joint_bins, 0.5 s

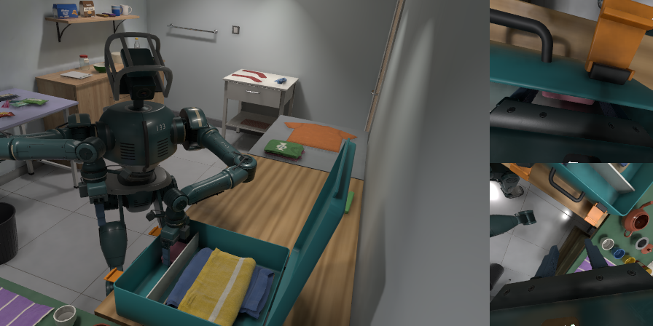R joints 112 50 -96 112 -78 91 -28, 431 -194 1003, 11 2 -99, 99 0 11, 50. L joints 80 19 -91 94 -99 86 -61, 442 27 816, 0 -1 -100, -69 72 -1, 99. Torso joints 321. Base. Camera 1368 -237 1646, -79 42 -45, 43 90 9

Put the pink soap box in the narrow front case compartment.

128 128 128 128 128 128 128 116 127 128 128 127 127 127 128 220 128 128 128 128
